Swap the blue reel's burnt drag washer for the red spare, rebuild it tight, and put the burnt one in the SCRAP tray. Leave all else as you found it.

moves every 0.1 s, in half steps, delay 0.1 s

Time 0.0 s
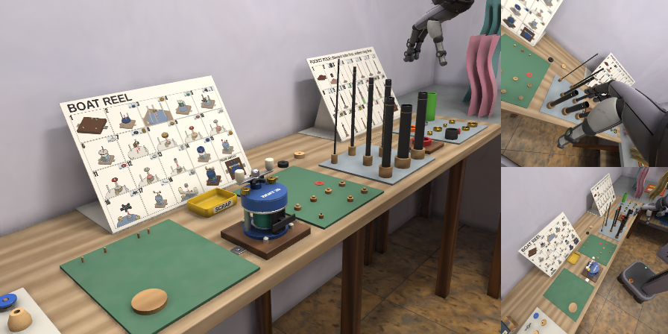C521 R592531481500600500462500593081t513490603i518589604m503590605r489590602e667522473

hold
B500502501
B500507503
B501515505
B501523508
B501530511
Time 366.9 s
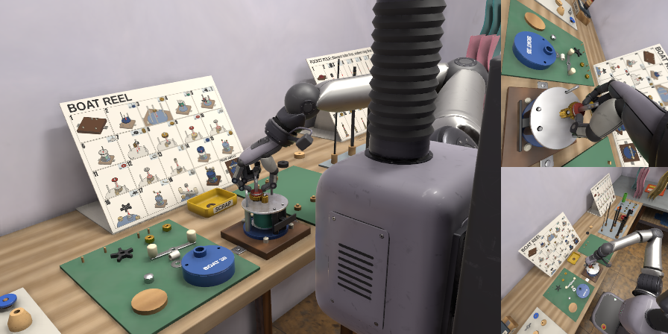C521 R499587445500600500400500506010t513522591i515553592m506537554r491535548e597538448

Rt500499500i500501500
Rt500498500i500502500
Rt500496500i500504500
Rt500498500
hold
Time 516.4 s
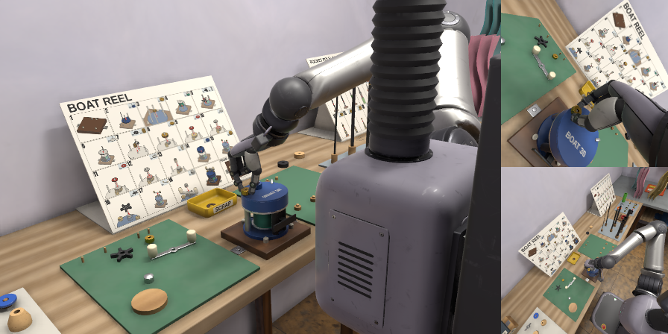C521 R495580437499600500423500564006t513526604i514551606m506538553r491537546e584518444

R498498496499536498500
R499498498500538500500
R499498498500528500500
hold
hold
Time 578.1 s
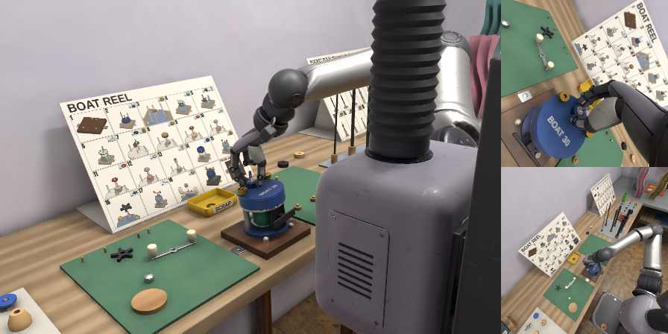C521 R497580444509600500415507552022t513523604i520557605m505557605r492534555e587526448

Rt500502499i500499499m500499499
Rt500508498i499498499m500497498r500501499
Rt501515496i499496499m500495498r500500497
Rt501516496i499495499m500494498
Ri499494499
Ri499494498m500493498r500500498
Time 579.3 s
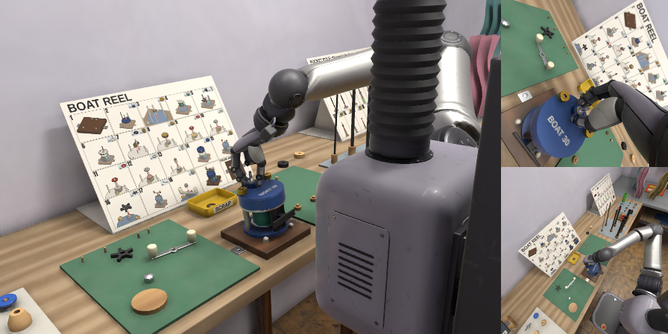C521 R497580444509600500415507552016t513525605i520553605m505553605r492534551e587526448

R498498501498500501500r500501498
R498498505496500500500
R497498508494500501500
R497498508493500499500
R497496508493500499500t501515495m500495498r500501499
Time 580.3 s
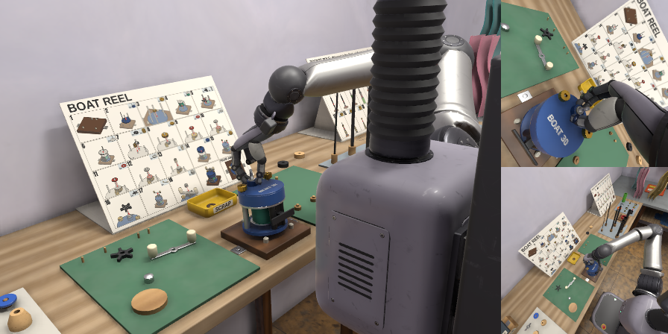C521 R498580446509599493415511552016t513525604i520553605m505553605r492535547e589528448

R496498500500508500500
R498498501500508500500
R497498499500508500500
R497498499500508500500
hold
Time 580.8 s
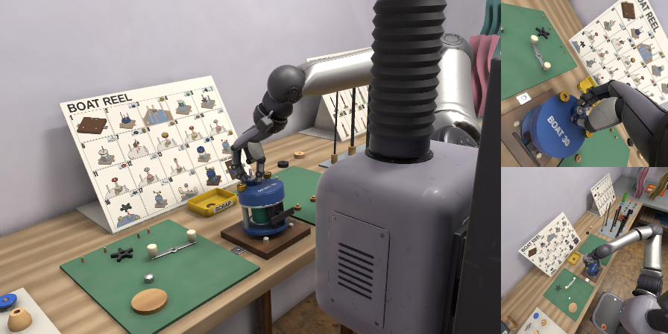C521 R497580446508599492418511556016t513525604i520553605m505553605r492535547e588527448

hold
hold
hold
hold
hold
hold
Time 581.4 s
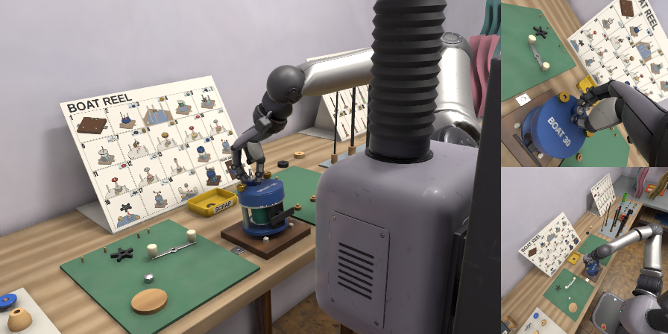C521 R497580446508599492419511558016t512525604i520553605m505553605r492535547e588527448

hold
hold
hold
R498498501502504499500
hold
R499500498503504501500
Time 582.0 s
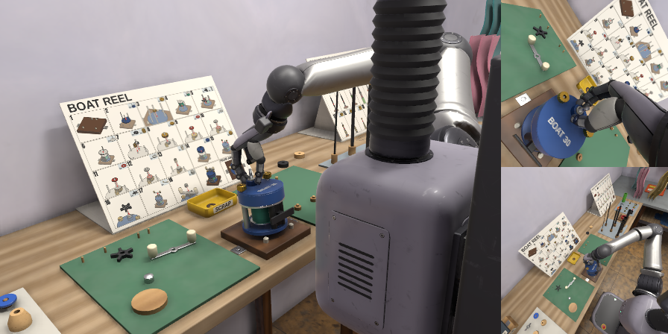C521 R497580446508599492419511558016t512525604i520553605m505553605r492535547e588527448

R501500497504502503500
R501500497
R503500496504500504500e510512502
R502500495504500504500e510512502
R502500495504500504500
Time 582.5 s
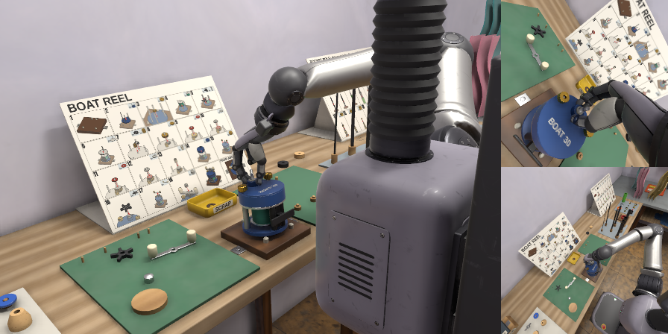C521 R498580446507600494420509559016t512525604i520553605m505553605r492535547e588527448

R502500495504500504500
R503500496504500504500
R503500496505502506500
R503500496
R502500495504500504500
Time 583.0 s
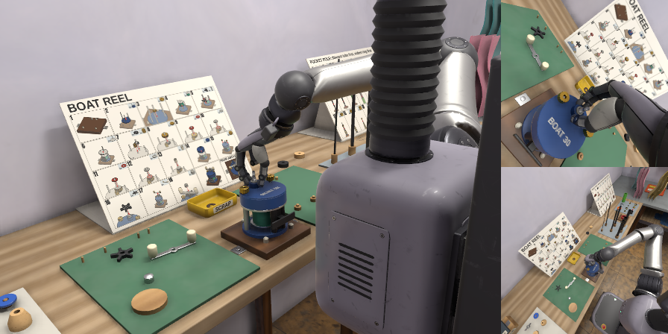C521 R499581445503600497420504560016t512525604i520553605m505553605r492535547e591529448

R502500495504500504500
hold
hold
Rt503515495r500501500
hold
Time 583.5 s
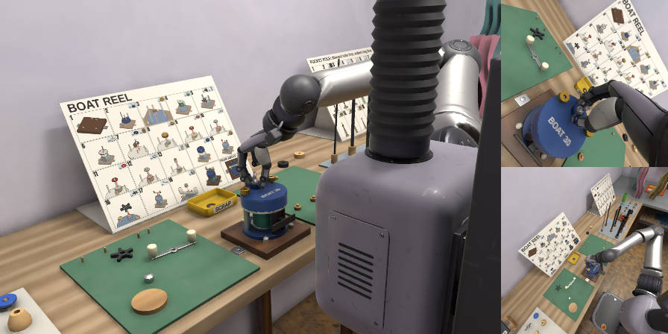C521 R499581444500600500420500560016t512525604i520553605m505554605r492535547e592530448

hold
Rt501507498i500497499m500497499
Rt499500500i500499500m500499500r500499500
Rt500498500i500501500m500501500
Rt500497500i500503500m500503500
Rt500497500i500504500m500504500
Rt500496500i500505500m500505500r500499502
Rr500499504
Rr500500505
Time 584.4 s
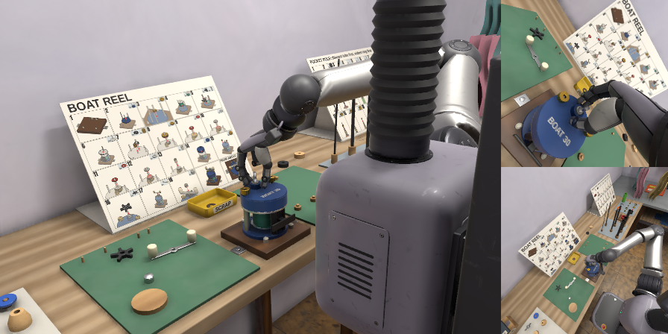C521 R499581444500600500420500560026t512520604i520558605m505559605r492535548e592530448

Rt501499500i500501500r500499505
Ri500501500r500499504
Rr500499503
Rr500500502
R499492498
R499480498
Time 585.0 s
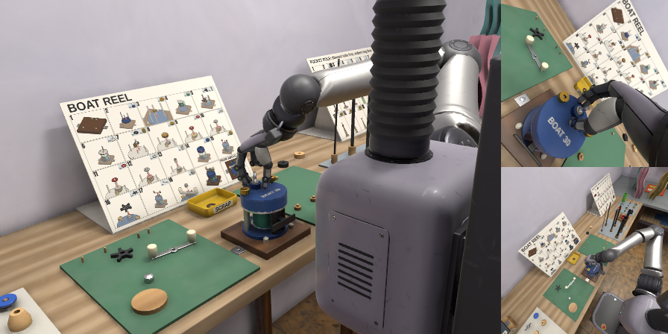C521 R499581444500600500420500560029t513519604i520560605m505560605r492534555e592530448

R499468498
R500460500
R499460498
R499460498
R499466498
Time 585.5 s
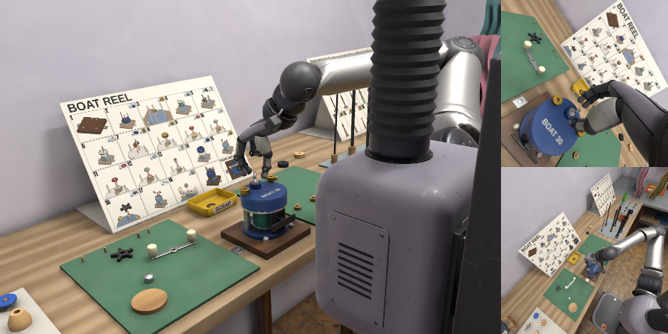C521 R500575444500600500420500560029t513519604i520560605m505560605r492534555e593529447

hold
hold
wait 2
Rt500499500i500502500
Rt500493501i499509502m500493497
Rt500483501i496519501m499480481
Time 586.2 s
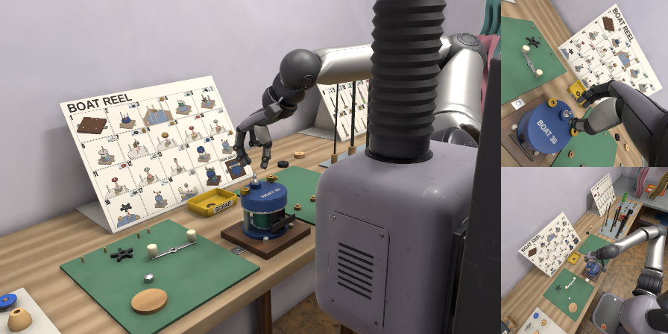C521 R500570444500600500420500560029t513519604i520560605m505560605r492534555e593527446

Rt500475500i494524499m500478468
Rt500477498i494520497m502486466
Rm502495478
Rm500499487
hold
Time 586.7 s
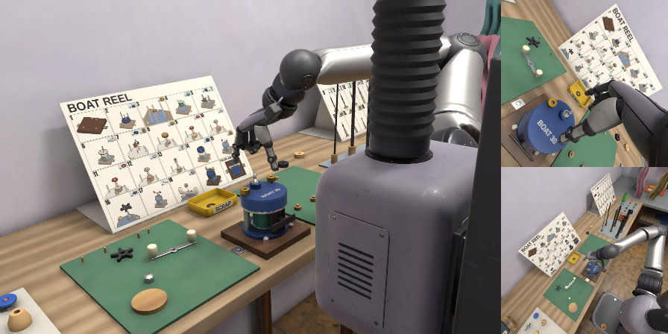C521 R500570444500600500420500560058t513492604i514588604m505538569r492534555e593527446

hold
R500500500502484499500t500507501i499492501
R504500503502468499500t500511501i499489501
R506502504500456500500t500514501i500486501
R506502504500452500500t500512500i500487500
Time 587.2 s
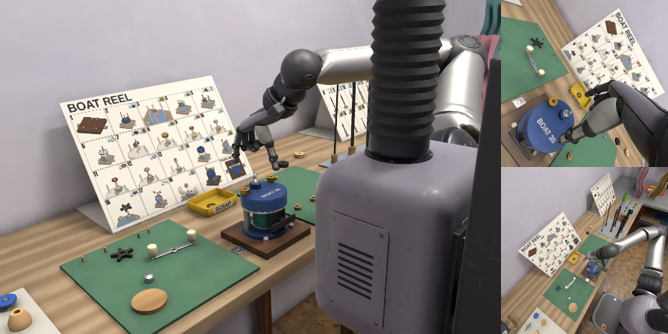C521 R500571444501600500415500553051t513496604i512582605m505537563r492534555e594529446

R506502504500450500500t500512500i500487500
R504502503500450500500t500513500i500488500
R504500504500452500500t500512500i500488500
R506502504500452500500t500510500i500495500
R506502504500452500500t500507500i500495500
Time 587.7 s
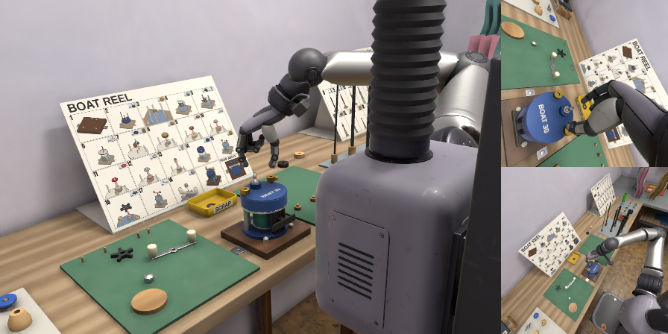C521 R501571446500600500402500519023t513514605i513563605m505537563r492534555e598536447

R505502502500452500500t500501499i500495499
R506500504500452500500t500501500i500497500
R506502504500452500500t500503499i500496499
R506502504500450500500t501509498i501493498m500500498r500500498
R505502502500450500500t500501500i500499500m500499500r500500501
